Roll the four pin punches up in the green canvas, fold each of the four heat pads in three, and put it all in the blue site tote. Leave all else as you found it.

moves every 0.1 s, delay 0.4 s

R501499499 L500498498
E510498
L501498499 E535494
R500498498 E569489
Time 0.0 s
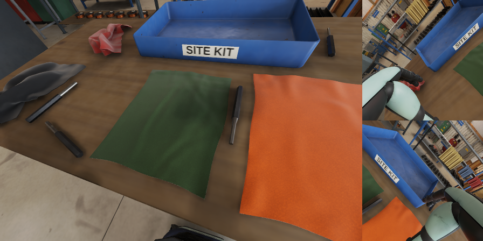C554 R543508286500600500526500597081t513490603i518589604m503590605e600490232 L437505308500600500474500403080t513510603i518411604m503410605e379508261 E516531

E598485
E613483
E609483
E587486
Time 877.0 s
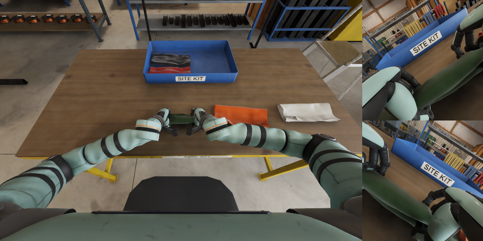C559 R513634331473595516502484599001t515530589i519549591m506538554e597593281 L487633331527595518501518402003t512473592i515452591m506462550e407605270 E500555

Rt502514493i502488493
Ri503488493
hold
R499497499t503514492i502487492
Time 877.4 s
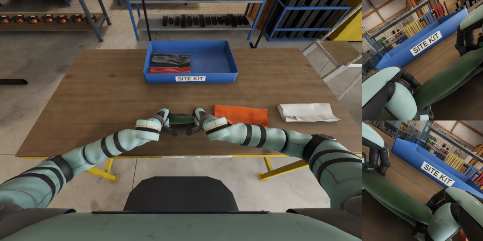C559 R513634331473595516502484599000t514531589i515548590m505538553e597593281 L487633331527595518501518402003t512473592i515452591m506462550e407605270 E500555

R499496499 L500496499
R499495499t503515492 L500494499
R500494500 L500493499
R500494500 L501493500
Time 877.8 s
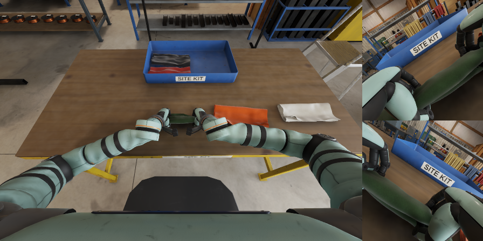C559 R513634331473595516502484599000t514531589i515548591m505538553e597593281 L487633331527595518501518402003t512473592i515452591m506462550e407605270 E500555

R499494500 L501493500
R499493500 L500493500
R499492501 L500492501
R499493501 L500492501
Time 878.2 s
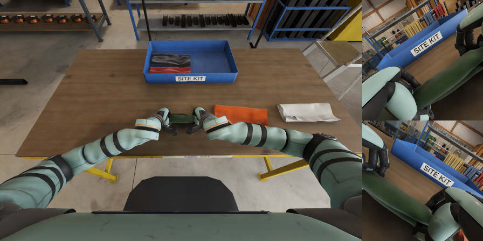C559 R513632331473595516502484599000t514532590i515548591m505538553e597592281 L487632331527595518501518402003t512473592i515452591m506462550e407605271 E500555

R499493501 L500492501
R499493501 L500492501
R499493501 L500491501
R499493501 L500492501
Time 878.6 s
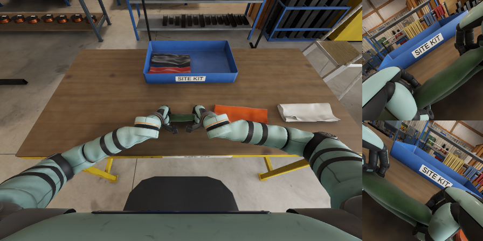C559 R513630332472595516502484599000t514532590i515548591m505538553e597592282 L487630332527595518501518402003t512473592i515452591m506462550e407605271 E500555

R499493501 L500492501
hold
R500497499
L501497499
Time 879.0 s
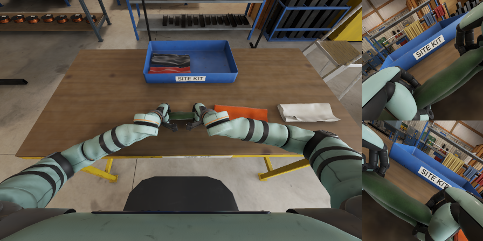C559 R513628333473595516502484599000t514532590i515548591m505538553e597591283 L487627333527595518501518402003t512473592i515452591m506462550e408604272 E500555

hold
R499498499
hold
hold
R499493500 L500492500
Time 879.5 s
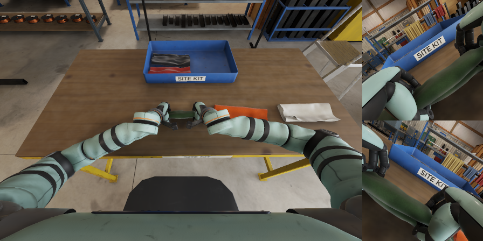C559 R513626333473595516502484599000t514532590i515548591m505538553e597590283 L487626333527595518501518402003t512473592i515452591m506462550e408604273 E500555

R499487501 L500486501e501495507
R499483503i503487491 L500482503e501493510
R499480505 L500479505
R499479507 L500478507
R498480508e497489511 L499479508
R498482509e497488511 L499480510
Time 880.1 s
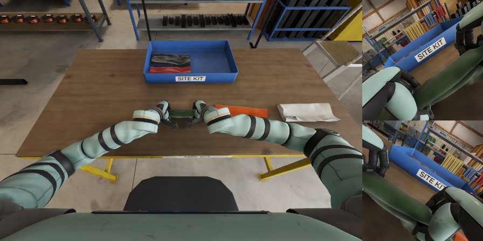C559 R513624334473595516502484599000t514532590i515548591m505538553e597589284 L487624334527595518501518402003t512473592i515452591m506462550e408603274 E500555

R498483511 L499482511
R499483513 L499482513500499500500
R499483514 L500482514
R499484515 L500483515
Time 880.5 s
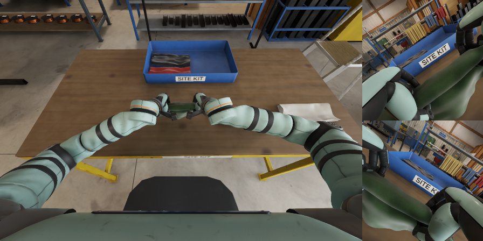C559 R512616338473595516502484599000t514532590i515548591m505538553e596585288 L487616337527595518501518402003t512473592i515452591m506462550e409601278 E500555

R498485516 L499484516
R498486517 L499485517
R498487518 L499486518
R498489518 L499488518
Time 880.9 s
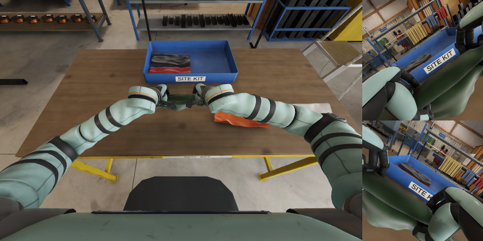C559 R512610344473595516502484599000t514532590i515548591m505538553e595581291 L486609343527595518502518402003t512473592i515452591m506462550e410597283 E500555

R498491518 L499490518
R498492517 L499491517e503488511
R499493517 L500492517
R499493518 L500492518
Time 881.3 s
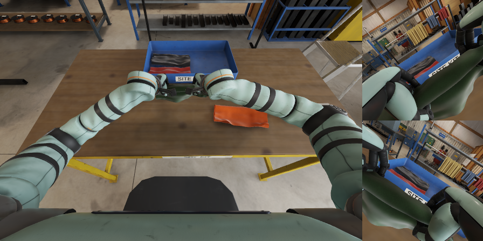C559 R512604352473595516502484599000t514532590i515548591m505538553e593577295 L486604351527595518502518402003t512473592i515452591m506462550e412593288 E500555

R499493518e492491508 L500492518
R499494518 L500493518
R499495518 L500493518
R499495519 L500494518
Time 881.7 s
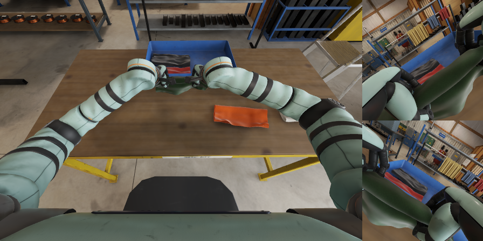C559 R512602360473595516502484599000t514532590i515548591m505538553e590574298 L486602360527595518502518402003t512473592i515452591m506462550e413589292 E500555

R499495519 L500494519
R499495519 L500494520
R500495519 L501494519
R500497517 L501495517
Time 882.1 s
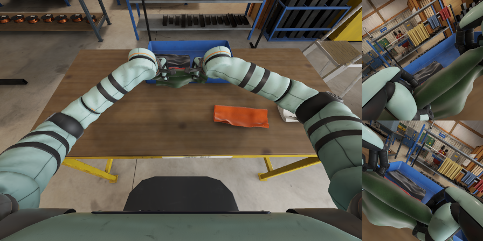C559 R511600369473595516501484599000t514532590i515548591m505538553e587571300 L486600369527595518502518402003t512473592i515452591m506462550e416585296 E500555

R499497514 L500496514
R499497510 L500496510
R500498506 L500496507
R500498503
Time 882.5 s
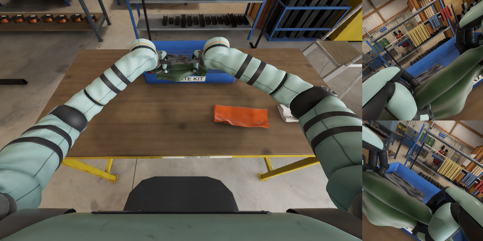C559 R512599378473595516501484599000t514532590i515548591m505538553e583569303 L486599378527595518501518402003t512473592i515452591m506462550e420581299 E500555

hold
hold
hold
hold
